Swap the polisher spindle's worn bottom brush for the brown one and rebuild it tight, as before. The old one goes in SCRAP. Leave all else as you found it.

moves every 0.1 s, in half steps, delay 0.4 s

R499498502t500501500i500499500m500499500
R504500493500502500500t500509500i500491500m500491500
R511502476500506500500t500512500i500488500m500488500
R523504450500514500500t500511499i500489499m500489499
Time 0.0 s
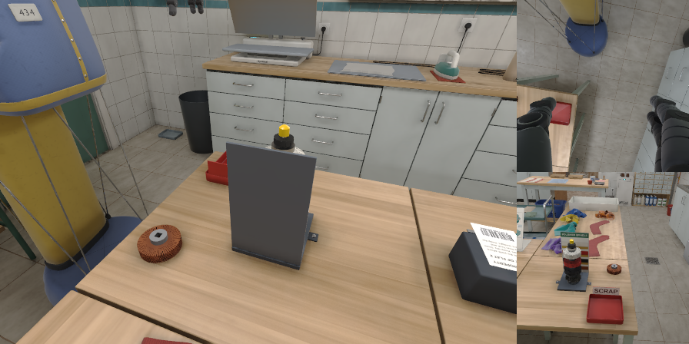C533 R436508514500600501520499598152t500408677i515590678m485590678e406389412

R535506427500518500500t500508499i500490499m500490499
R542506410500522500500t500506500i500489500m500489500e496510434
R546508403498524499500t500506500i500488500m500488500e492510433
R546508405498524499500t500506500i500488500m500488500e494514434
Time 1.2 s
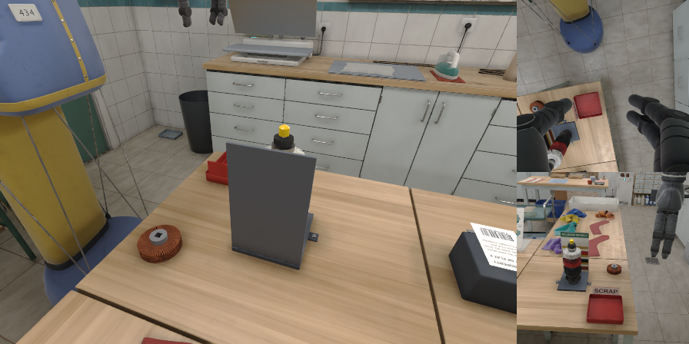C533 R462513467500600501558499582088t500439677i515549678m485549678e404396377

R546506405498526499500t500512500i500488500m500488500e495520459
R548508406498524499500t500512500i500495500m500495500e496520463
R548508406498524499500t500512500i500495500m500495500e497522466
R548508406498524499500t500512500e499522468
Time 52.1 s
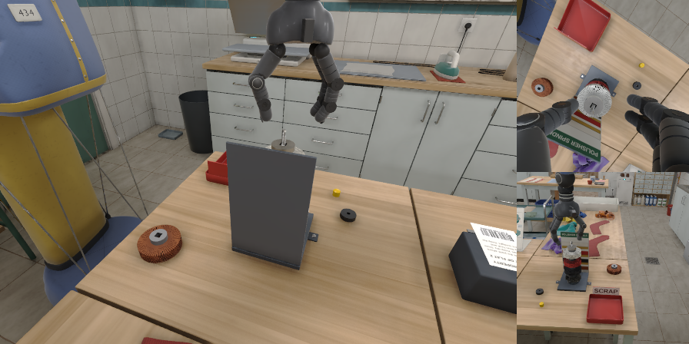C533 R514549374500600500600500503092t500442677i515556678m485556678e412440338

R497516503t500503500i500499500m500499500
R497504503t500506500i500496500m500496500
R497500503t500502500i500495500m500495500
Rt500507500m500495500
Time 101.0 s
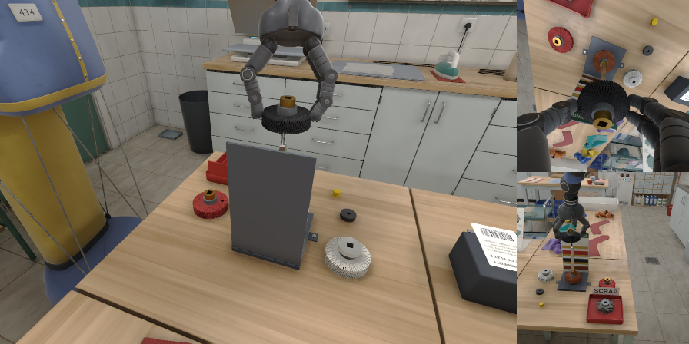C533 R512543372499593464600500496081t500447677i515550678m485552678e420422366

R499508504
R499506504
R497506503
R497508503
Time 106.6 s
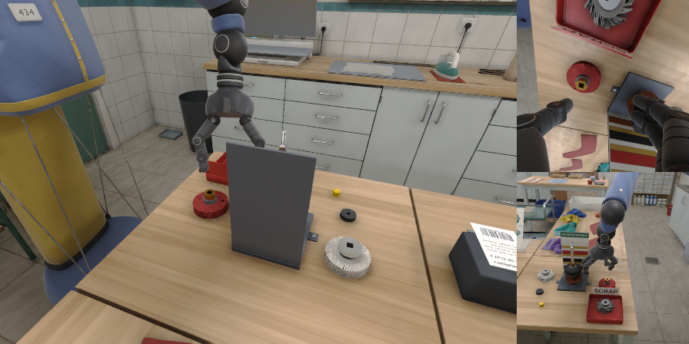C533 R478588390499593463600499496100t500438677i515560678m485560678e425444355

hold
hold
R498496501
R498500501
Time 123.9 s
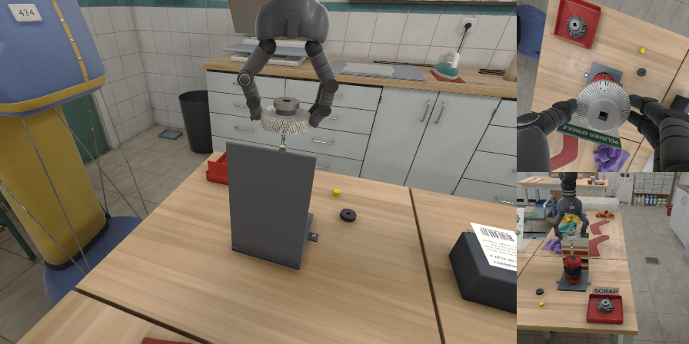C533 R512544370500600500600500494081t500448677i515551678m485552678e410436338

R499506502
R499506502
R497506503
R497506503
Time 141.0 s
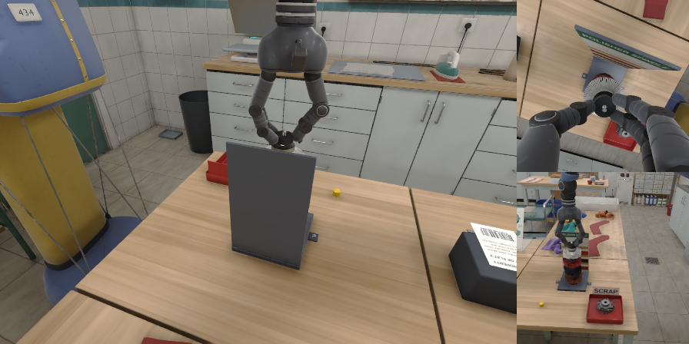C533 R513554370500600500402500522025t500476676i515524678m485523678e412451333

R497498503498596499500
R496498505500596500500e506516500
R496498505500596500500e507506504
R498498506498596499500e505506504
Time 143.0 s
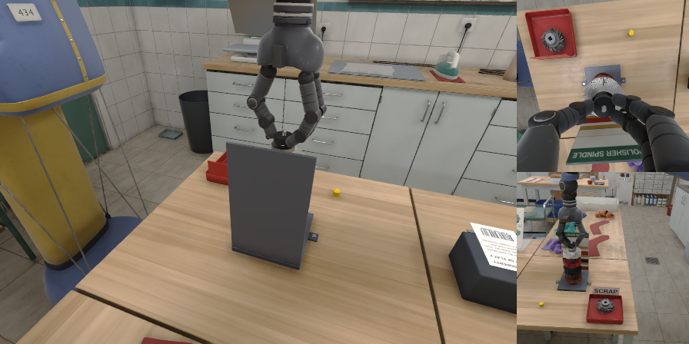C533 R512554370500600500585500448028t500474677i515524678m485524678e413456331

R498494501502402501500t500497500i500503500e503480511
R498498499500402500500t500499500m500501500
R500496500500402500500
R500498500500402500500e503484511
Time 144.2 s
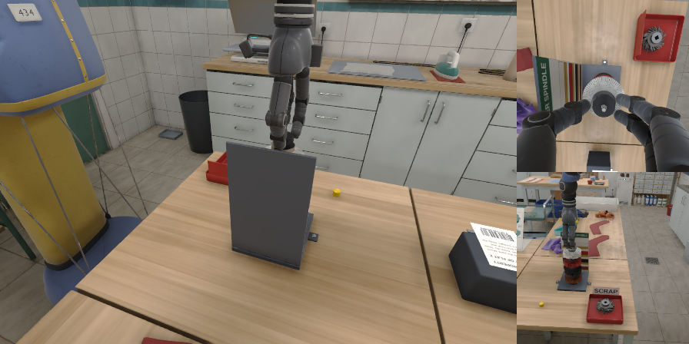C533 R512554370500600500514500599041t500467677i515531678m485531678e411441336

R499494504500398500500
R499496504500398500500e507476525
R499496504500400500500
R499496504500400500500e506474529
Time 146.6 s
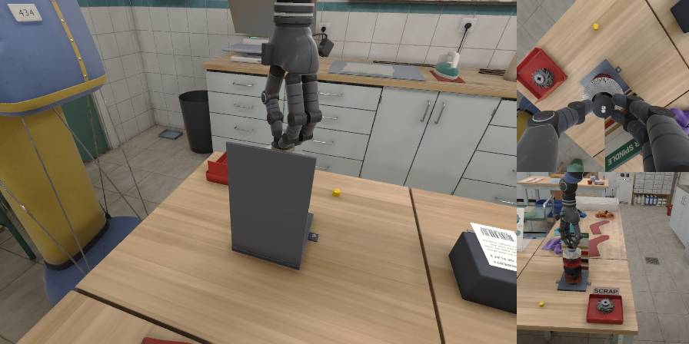C533 R512554371500600500546500411027t500474676i515522677m485525678e411424349

R499496502500594500500
R499496502500600500500
R499496502498602499500
R499496502498602499500
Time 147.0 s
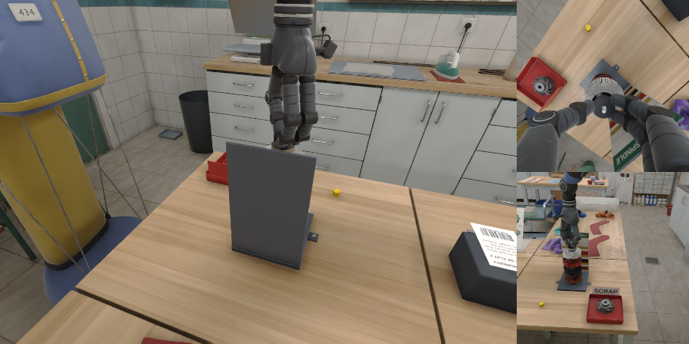C533 R512554371500600500522500402024t500476676i515521676m485524677e411429345

R499496504498602499500e506536485
R499496502501600498500
R499496504501600498500
R499496504500602500500e510532493
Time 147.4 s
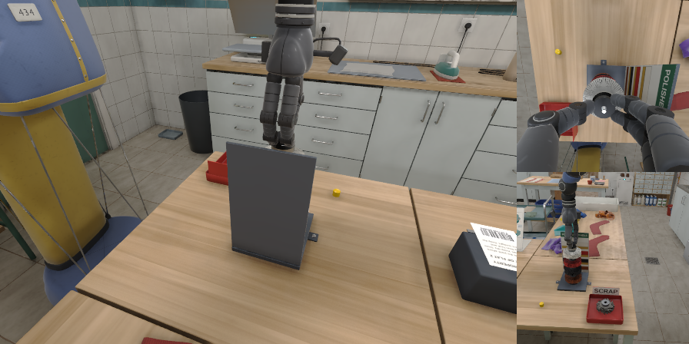C533 R513554370500600500449500414024t500476676i515521676m485524677e412437340

R499496504498600499500
R499496504498596499500t500531485i500479492
R499496504500598500500
R499496504500598500500
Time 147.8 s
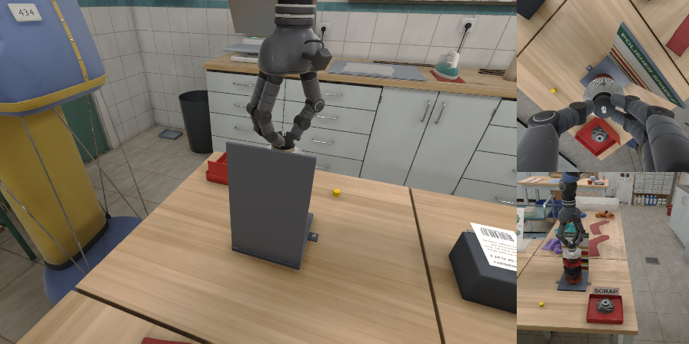C533 R513554370500600500403500474024t500476675i515521676m485524677e412443336

R499496504498596499500e507526496
R499496504498596499500
R499496504499598498500
R499496504499596498500e505524495
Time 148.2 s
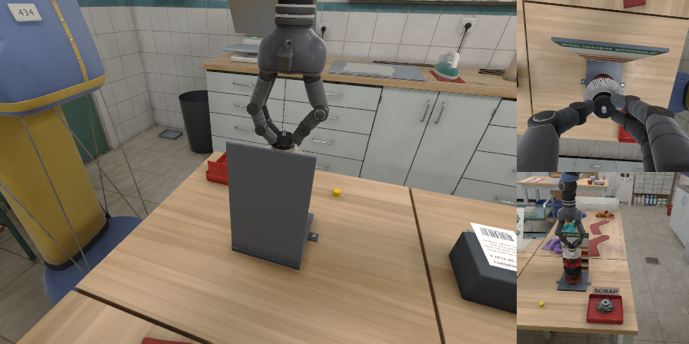C533 R513554369500600501412499547024t500476675i515521676m485524677e412449333

R501498504498596499500
R501496504498596499500
R501496504498594499500e508520500
R501498504498594499500e506510502
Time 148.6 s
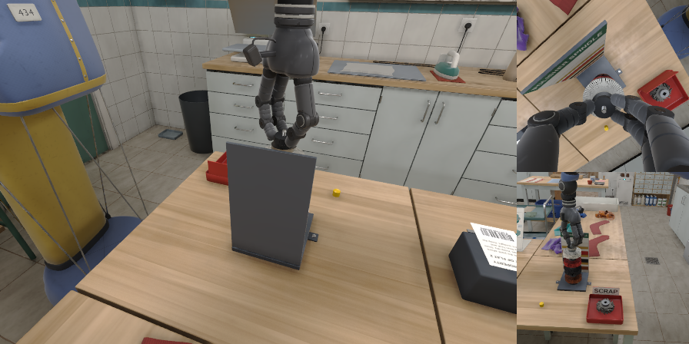C533 R512554369500600500465500594024t500476675i515521676m485524677e412454331

R501498504498594499500e505506504
R501496504498594499500e507504506
R501496504498592499500e507504506
R501498504498592499500e505506504
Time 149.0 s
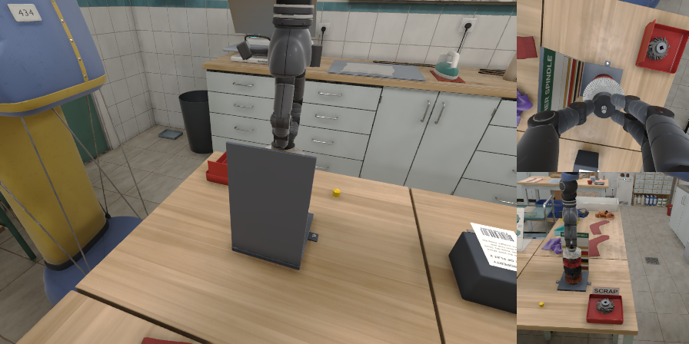C533 R512554369500600500536500593024t500476676i515521676m485524677e413457330

R499496504498592499500e503502503
R499496504498594499500e507502506
R499498504498594499500e507504506
R499496504500590500500t500521491i500486495m500482494e506496508
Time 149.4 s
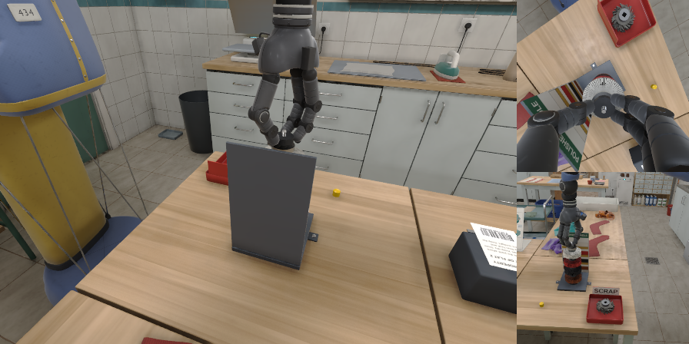C533 R512554370500600500588500548024t500476676i515521676m485524677e412457330

R499496502500576500500t500505498i500497499m500496499e507490510
R499498502500548500500t500499500i500501500m500501500
R498496501500500500500t500498500i500502500m500502500
R498498501500454500500t500498500i500503500m500503500
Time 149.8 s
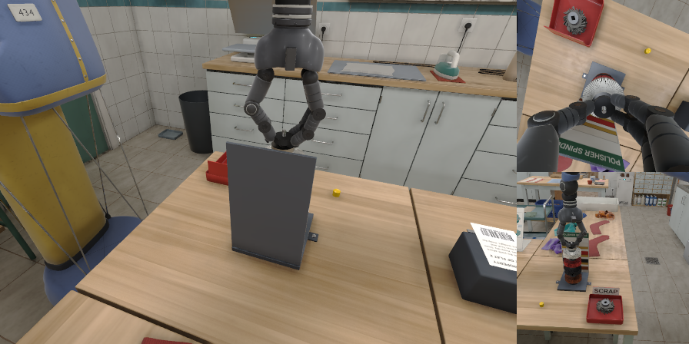C533 R512554370500600500598500479024t500476676i515521676m485524677e412456330

R498498501500422500500t500497500i500504500m500504500
R498496501500406500500m500503500e505482512
R499496502500402500500i500502500
R499496502500402500500
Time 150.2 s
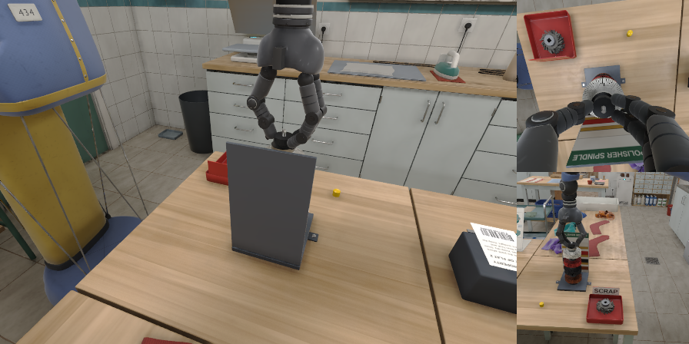C533 R512554370500600500592500461030t500472676i515523677m485526677e412455330

R498496501500404500500t500499500i500502500m500501500
R500496500500404500500i500503501e504480514
R500496500500402500500t500498500i500503501
R499496502500400500500m500501500
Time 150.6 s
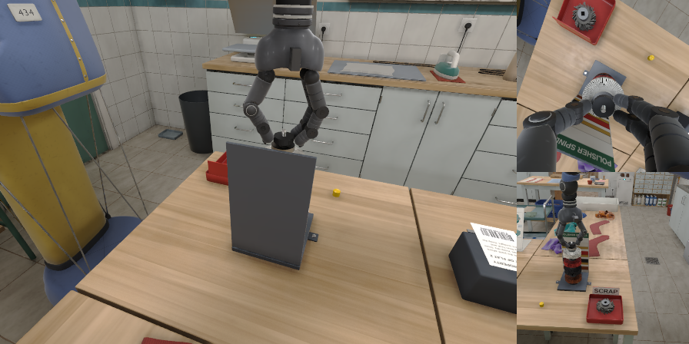C533 R512555370500600500595500530036t500470676i515527677m485529678e412451332

R499496504500400500500e507478519
R499496504500402500500
R499494502500404500500
R499498502500402500500i500501500e507478521
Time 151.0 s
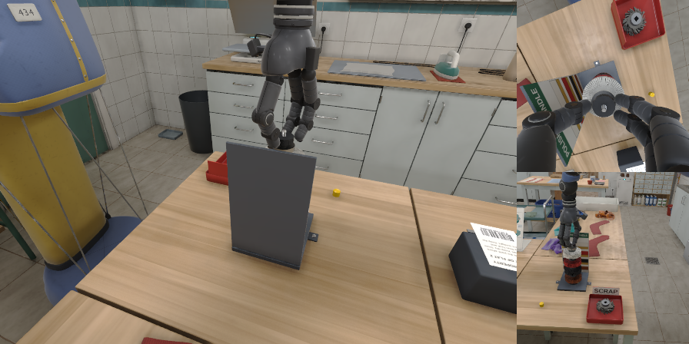C533 R512554369500600500551500586039t500468676i515530678m485530678e411446334

R501496502500400500500
R499494504500398500500
R499496504500398500500
R499496502500398500500e507472527
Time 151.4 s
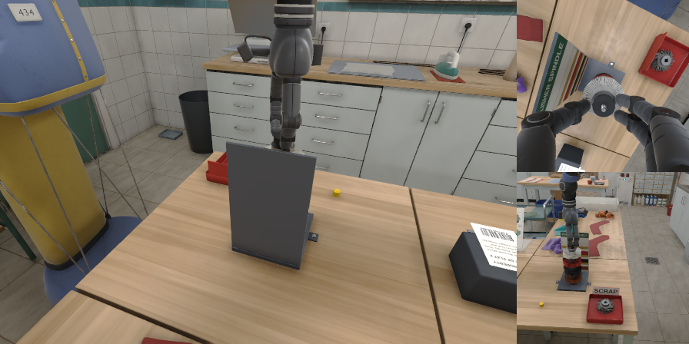C533 R513555370500600500479500598040t500468676i515530678m485531678e411439338

R499496504500398500500
R498494506500398500500
R497498503500396500500e508474531
R499496504500396500500
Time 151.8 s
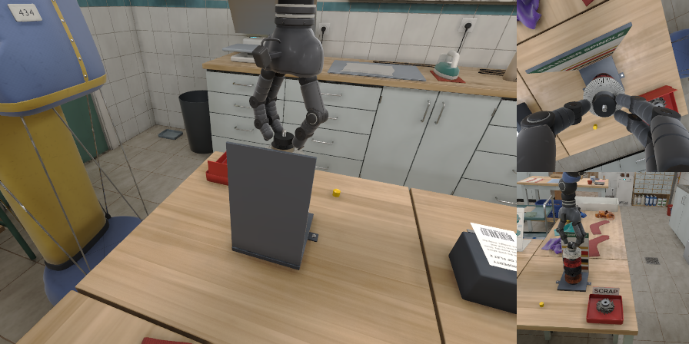C533 R513555370500600500417500555041t500468676i515531678m485531678e411433342

R497496503500396500500
R497494503502400501500
R497496503502404501500e507490519
R497496503500406500500e506500508
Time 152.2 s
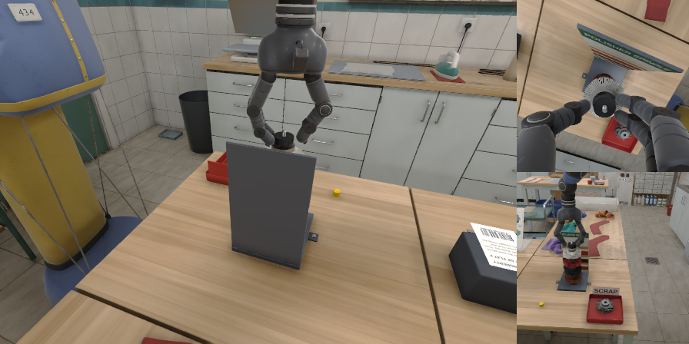C533 R513555370500600500402500480041t500468676i515531678m485531678e411425349

R495498503500406500500e506506502
R497498503500406500500e506508500
R497496503500406500500e506508500
R497496503500406500500e506510500
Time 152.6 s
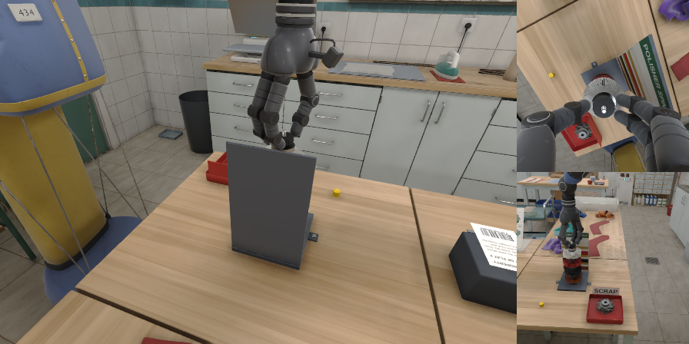C533 R513554371500600500442500419041t500468676i515531678m485531678e411421353

R497498503500416500500t500508500i500496500m500496500e505518491
R498498501500430500500t500509500e507532477
R496498501500454500500t500504500i500496500m500496500e507532477
Rt500498500i500496500m500496500
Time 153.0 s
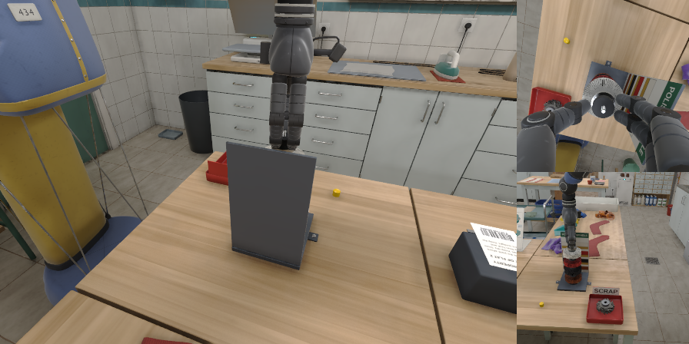C533 R512554371500600500509500400041t500468676i515531678m485531678e411420353

R498498501499496502500i500496501m500496501
Ri500496500m500496500
Rt500507498i500498499m500498499
Rt500523492i500487495m500486495
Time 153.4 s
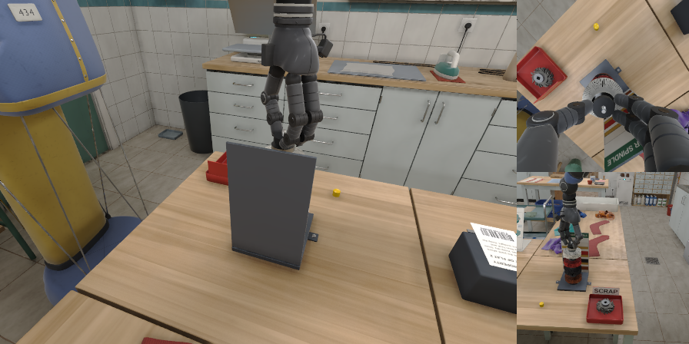C533 R512554371500600500551500414032t500472677i515527678m485527678e411424349

R498496501t500536484i500476490m500475490
R498496501501506498500t500539480i500472487m500471487e505516491
R499496502501528498500t500539480i500471487m500469486e504530478
R500494500500554500500t500537481i500472488m500470487
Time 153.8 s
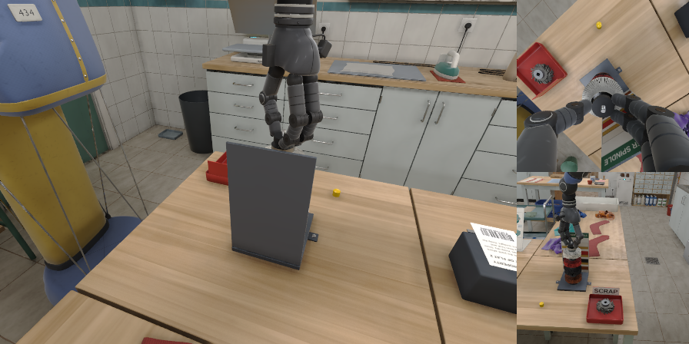C533 R512555371499600500552500414028t500473676i515523677m485524677e411424349

R499494502500578500500t500534484i500475490m500472489
R499496502498594499500t500529487i500479492m500476491
R499496502498602499500t500532486i500477491m500474490
R499496502500604500500t500535483i500475489m500472488
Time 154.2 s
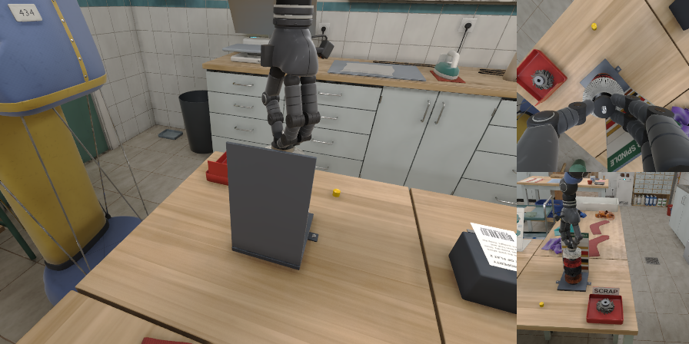C533 R512555371500600500533500406025t500475676i515521677m485523677e411428346

R499496502501602498500
R499496502499602498500t500534484i500475490e506534485
R499496502498602499500
R499496502500600500500
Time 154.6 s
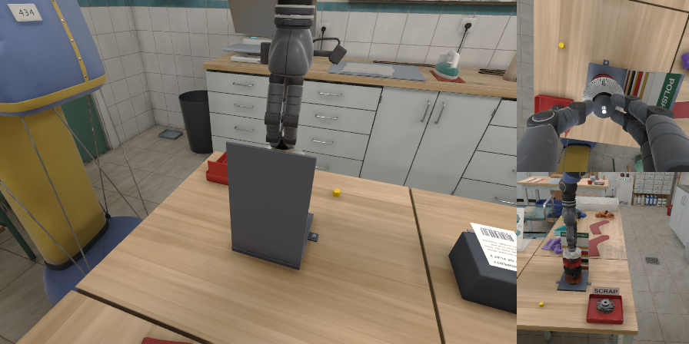C533 R513555370499600500460500408025t500475676i515522677m485523677e412435341

R499496502500598500500
R499496504498596499500t500532485i500476490m500473489e507530491
R499496504498598499500
R499496504498598499500
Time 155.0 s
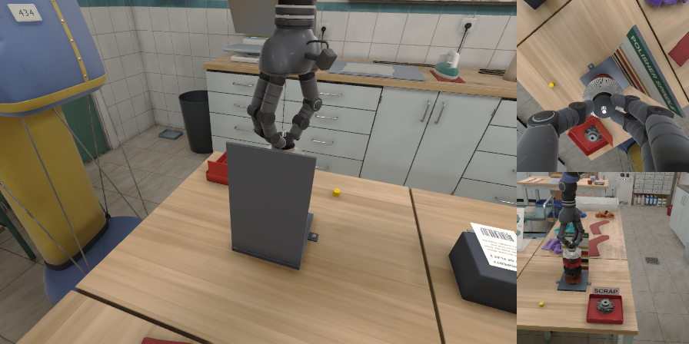C533 R513555370500600500408500462025t500475675i515522677m485524677e412442337

R499496504498598499500e505530491
R499496504499596498500
R499496504499598498500
R499496504500598500500e505526495
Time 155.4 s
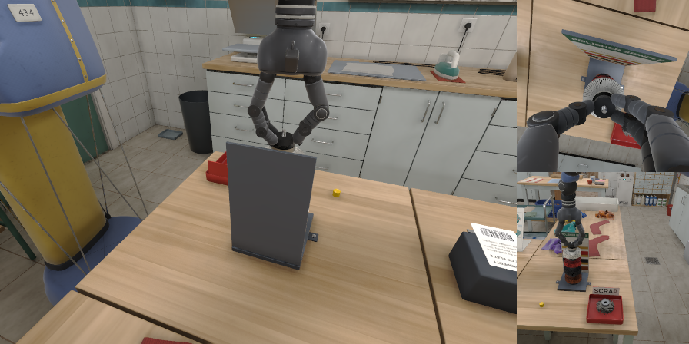C533 R513555370500600500406500534025t500475676i515522677m485524677e412448334

R499496504500598500500
R499496504498598499500
R499496504498598499500e505522497
R501498504498598499500
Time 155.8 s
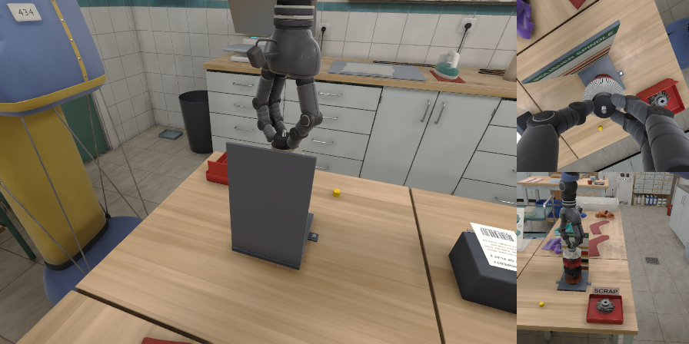C533 R512555369500600501453500588025t500475676i515522677m485524677e412453331

R499498504498596499500e506512502
R499496504498594499500e509504507
R501496504498592499500e507502506
R501496504498594499500e507502506
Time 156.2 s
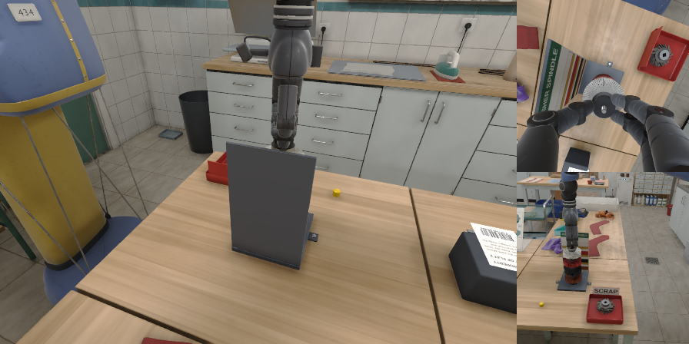C533 R512555369500600500525500597025t500475676i515522677m485523677e412457330

R499498504498596499500e507502506
R499498504498594499500e507504506
R499496504500592500500e509504507
R499496504500594500500e509504507
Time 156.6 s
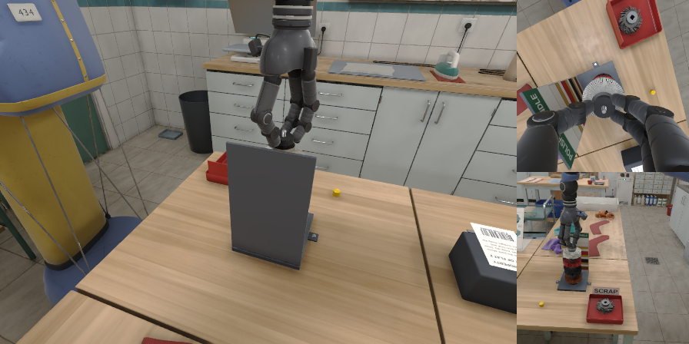C533 R512555370500600500582500557025t500475676i515522677m485523677e412457330

R499498504498590499500t500522492i500484495m500482494e506496508
R499496504498576499500t500505498i500496499m500496499e507492510
R499496504500548500500t500499500i500501500m500501500
R499498502500500500500t500498500i500502500m500502500
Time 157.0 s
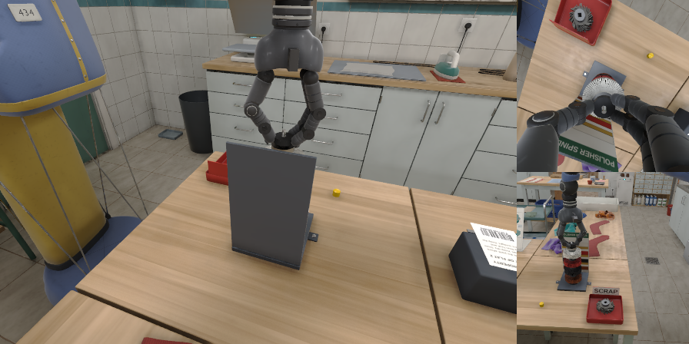C533 R512555370500600500599500489025t500475676i515522677m485523677e412457330

R498498501500454500500t500497500i500503500m500503500
R498498501500424500500t500497500i500504500m500504500
R498496501502408501500e504484509
R498496501501402502500t500500499
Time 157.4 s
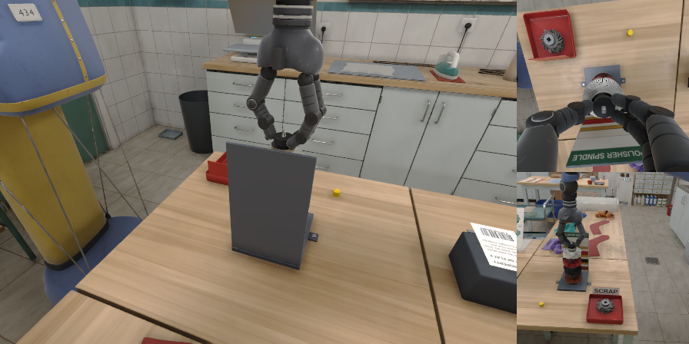C533 R512555370500600500590500457030t500472676i515524677m485525678e413456330

R499494502500402500500t500499500i500503500m500502500
R499496502500402500500i500503500e503482511
R498496499500402500500
R499496502500402500500i500502500m500501500e504482514
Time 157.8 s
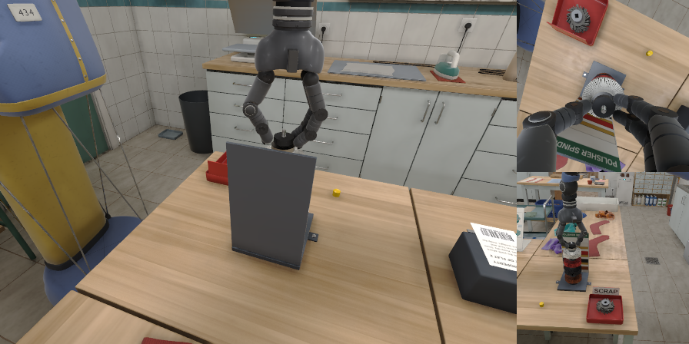C533 R512555370500600500598500521036t500469676i515527677m485529678e412452332

R499496502500404500500
R501496502500402500500t500499500e504478516
R499498502502402501500
R499496504500404500500
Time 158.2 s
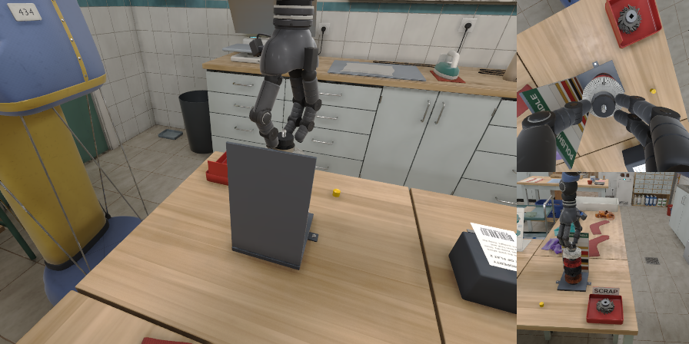C533 R512555370500600500558500582039t500469676i515530678m485530678e412447333

R499496502500402500500e505476520
R499496502500400500500
R501494504500398500500
R499496504500398500500e505474524
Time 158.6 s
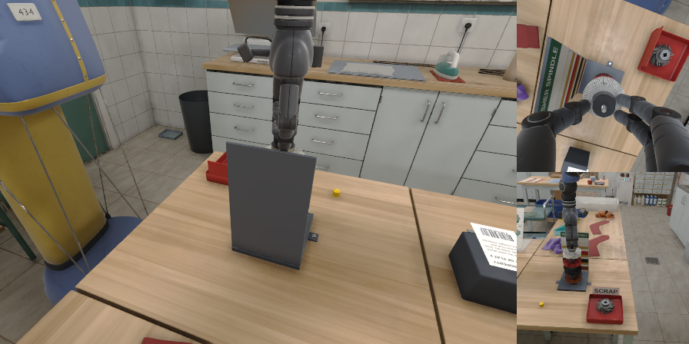C533 R513555370500600500488500599041t500468676i515531678m485531678e412442336

R499496502500398500500
R499496504500398500500
R499496504500398500500e507476527
R497496503500398500500
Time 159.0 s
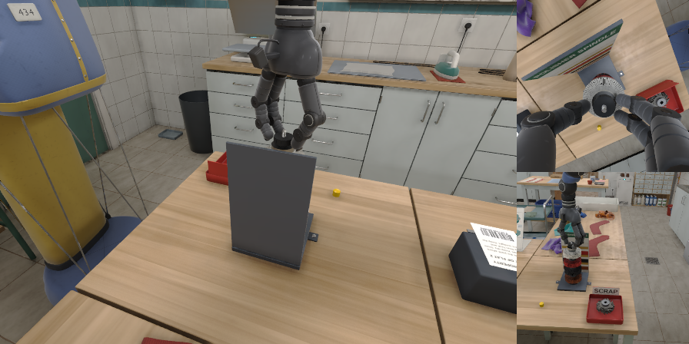C533 R513555370500600500423500563041t500468676i515531678m485531678e412435341

R496496505502394501500e505470533
R497496503502396501500
R499494504500400500500
R497496503500404500500e507488521
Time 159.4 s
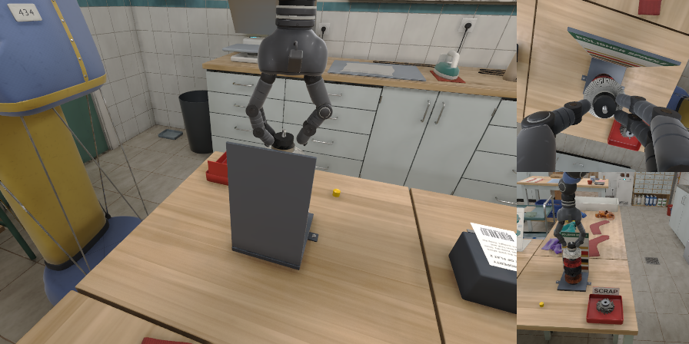C533 R513555370500600500400500490041t500468676i515531678m485531678e411428346

R497496503500404500500e505500505
R496498501500406500500e504508499
R495498503502406501500e504508499
R497496503502408501500e506508500
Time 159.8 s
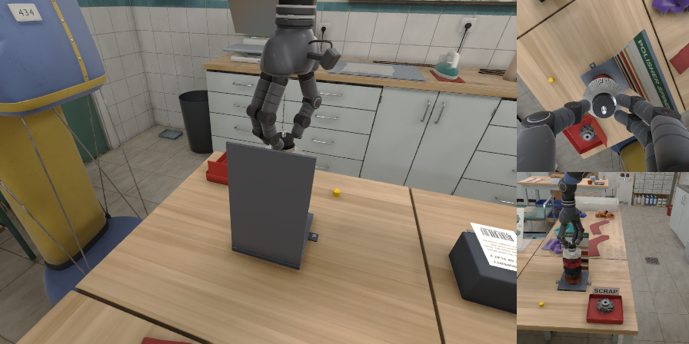C533 R513555371500600500435500424041t500468676i515531678m485531678e411421353

R497494503500406500500e506508500
R497498503500414500500t500504500i500496500m500496500e507518491
R497498503500430500500e507532477
R498498501500456500500t500504500i500496500m500496500e507532477
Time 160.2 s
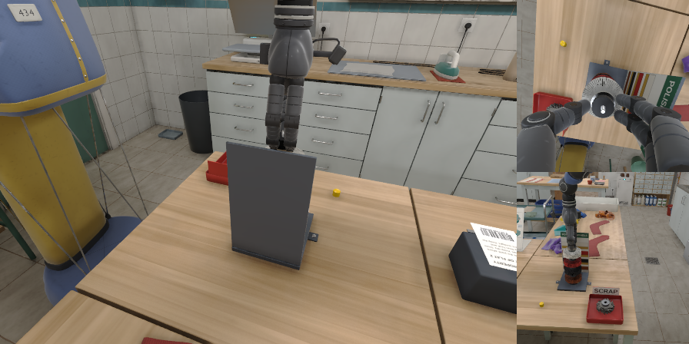C533 R512555370500600500500500400041t500468676i515531678m485531678e411420353

R498498501500480500500t500504500i500496500m500496500
Rt500499500i500496500m500496500
Rt500499500i500496500m500496500
Rt500507498i500496499m500496499
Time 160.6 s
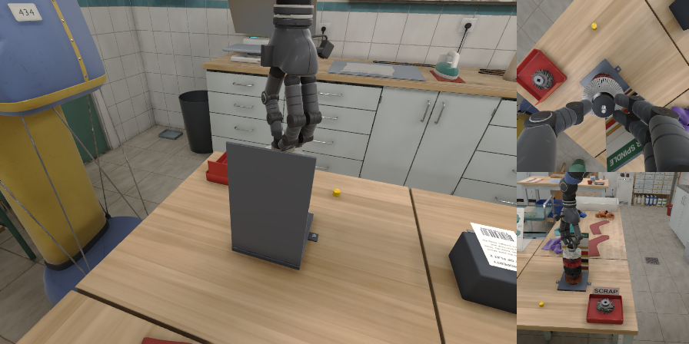C533 R512555370500600500550500413034t500471676i515527678m485527678e411424349

Rt500522493i500486495m500486495
Rt500533486i500477491m500477491
R497494503t500534483i500474489m500475489
Rt500536482i500472488m500473488
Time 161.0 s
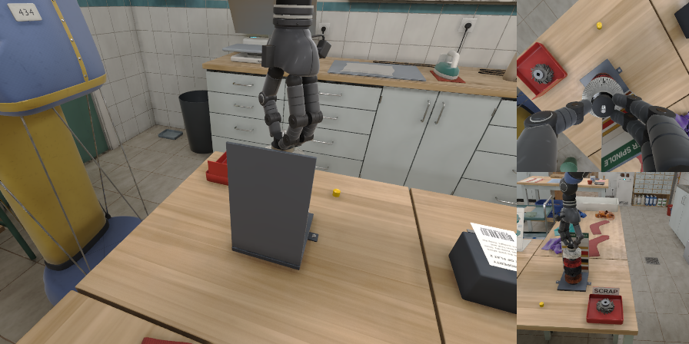C533 R512555370500600500552500414029t500472676i515524678m485523678e411424349

Rt500534482m500474488
Rt500533483m500474489
Ri500473489m500475489
R499494502500506500500e508518494
R499494502500528500500e507530483
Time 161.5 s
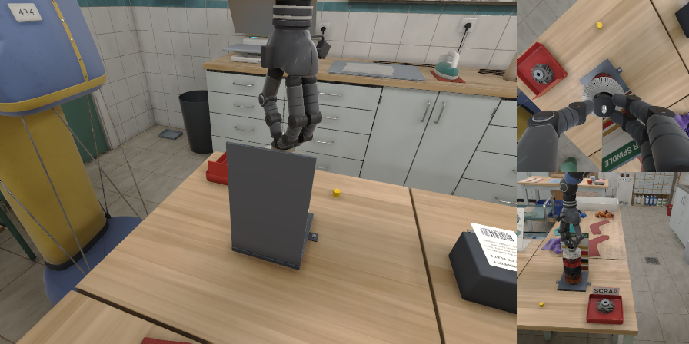C533 R512555371500600500552500415025t500475675i515524677m485522677e411424349

R499494502500552500500
R499494502500578500500
R499494502500596500500
R501494502498602499500
R499494502498602499500
